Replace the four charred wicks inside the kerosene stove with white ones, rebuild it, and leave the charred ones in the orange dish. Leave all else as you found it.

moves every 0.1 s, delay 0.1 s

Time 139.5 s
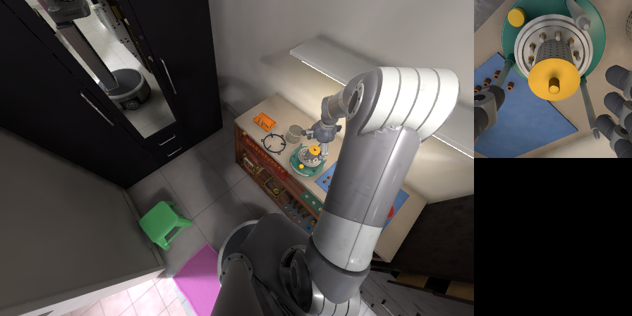C561 R605675365521598500501499600110t500434676i530565678m500567678r470564678e558544295

R493491532500492496500m500499500
R490502543500489495500
R489510549501487494500
R489516549501486494500
R488519548502486494500
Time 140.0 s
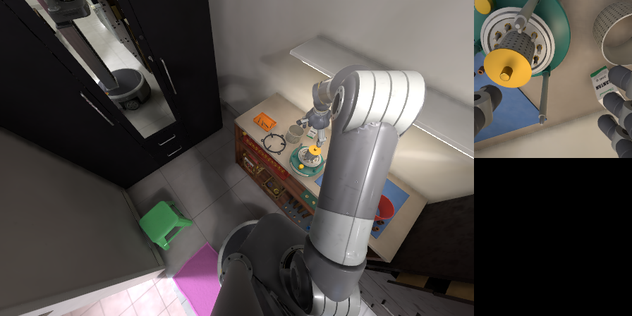C561 R600674385529596505482500598110t500432676i530565678m500565678r470565678e554555305

R489523547503485494500
R489527545503485494500
R491530538503488495500
R493531530503491496500
R495526517502494497500
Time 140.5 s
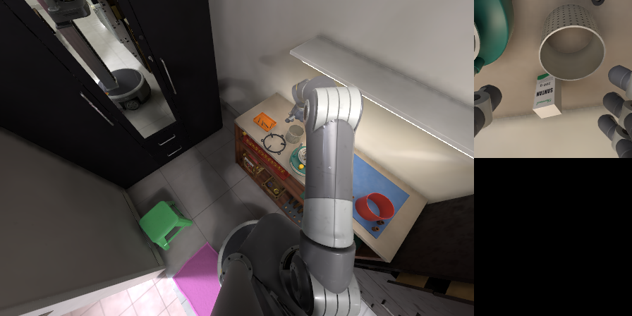C561 R595688409536592515458501591110t500432676i530566678m500565678r470565678e551573318

R498519506
R500509500
hold
hold
R500500500
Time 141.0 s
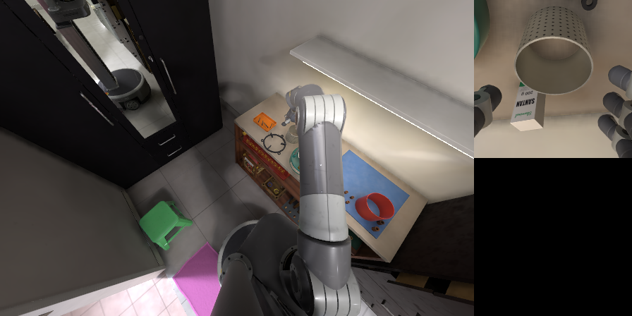C561 R594695412537591518455501589110t500432676i530566678m500565678r470565678e550577319

R500502500
R500507499
R500514498
R500524499
R500530500
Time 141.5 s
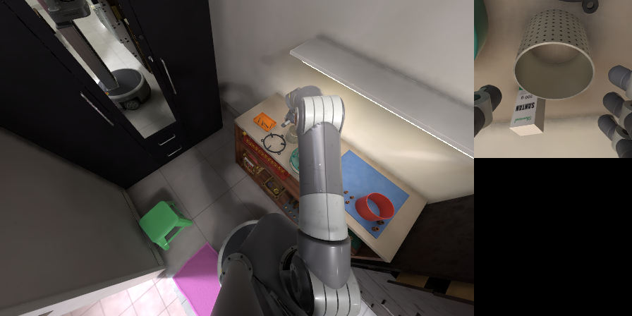C561 R594700412537591518455500589110t500432676i530566678m500565678r470565678e550581321

R500526500
R500517500
R500507500
hold
hold
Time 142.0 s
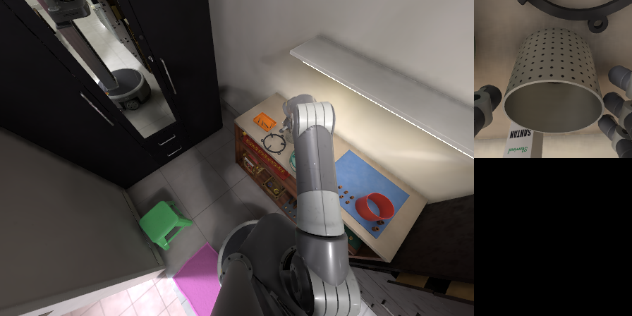C561 R594710412537591518455500589110t500432676i530566678m500565678r470565678e550586323

R500500499
Rt500504500i500497500m500495500r500496500
Rt500512500i500489500m500488500r500489500
Ri500489500m500488500r500488500
Rt500509500i500489500m500488500r500488500
Rt500494500i500489500m500501500r500488500
Rt500496500i500501500m500499500r500501500
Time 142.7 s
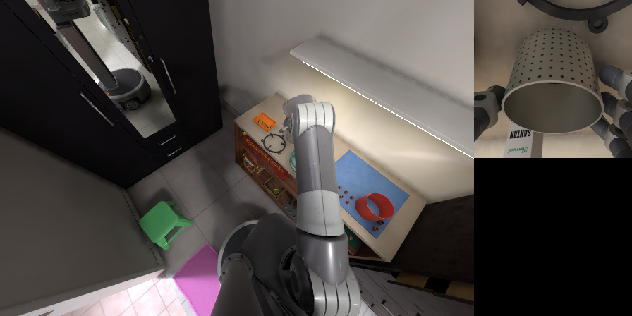C561 R594710412537591518455500589095t500440676i530553678m500557678r470552678e550586323

Rt500503500i500502500m500497500r500502500
Rt500509500i500500499m500494500r500500499
R500499500t500514500i500493500m500490500r500493500
R500493500i500493500m500490500r500493500
R500484500t500512500i500494500m500488500r500494500
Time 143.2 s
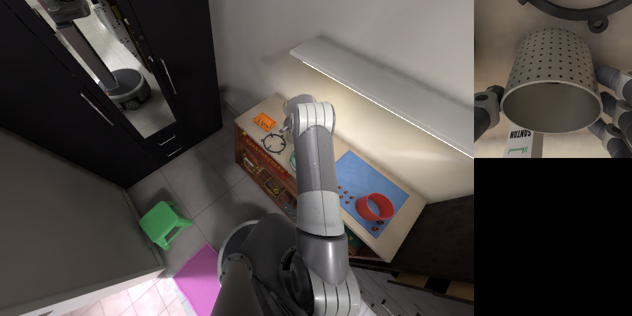C561 R594709412537591518455500589093t500440676i530551678m500556678r470549678e550585323

R501472498501501500500
R501462495500502500500e495474490
R502457488499506500500
R504456482500509500500
R506458476500511500500
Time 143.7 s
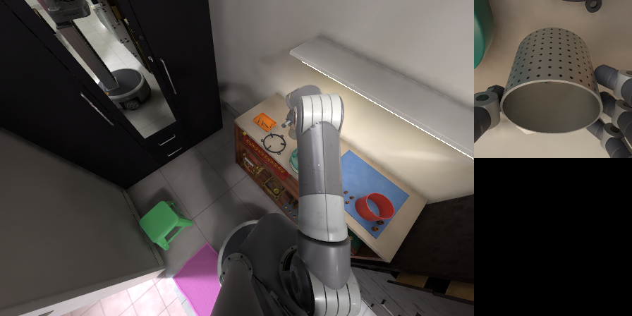C561 R594691408538591516461500592093t500440676i530550678m500556678r470549678e548571316

R507459471499512500500
R507463468499512500500
R508466466500512500500
R509469462499512500500
R509472460499512500500
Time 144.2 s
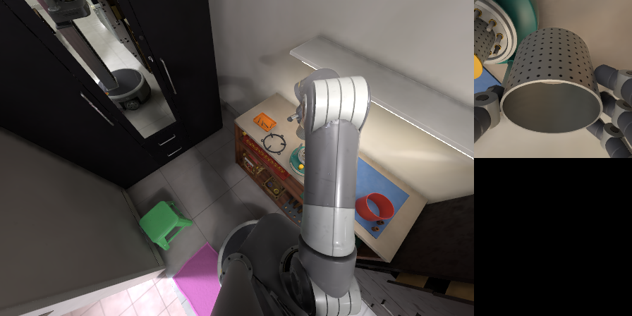C561 R599671391540591509482499598093t500440676i530550678m500556678r470549678e545553304

R510477458499512500500
R510483456499512500500
R510492460499510500500
R508501467499507500500
R505507479
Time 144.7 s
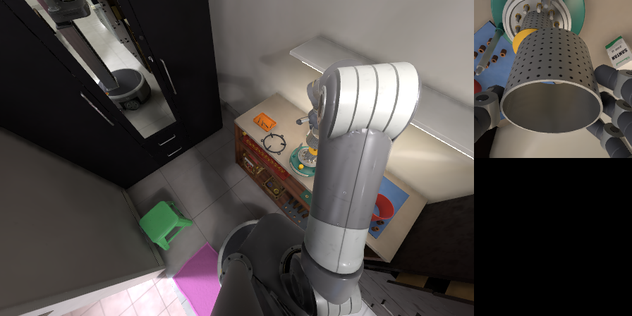C561 R604662369541591500502499600093t500440676i530550678m500556678r470549678e545542293

R503509491
R501506497499501500500
hold
hold
hold
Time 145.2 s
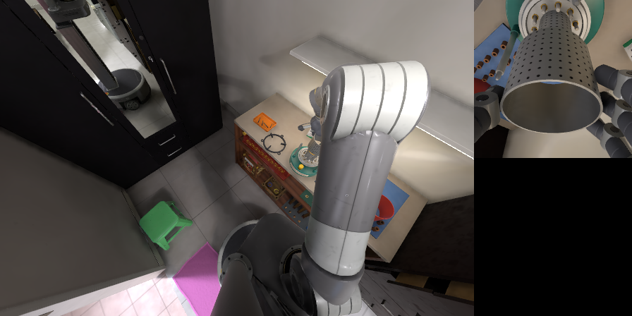C561 R605665364541591498504500600093t500440676i530550678m500556678r470549678e545542293

R500507500
R500515500
R500523501
R499529500
R499532500
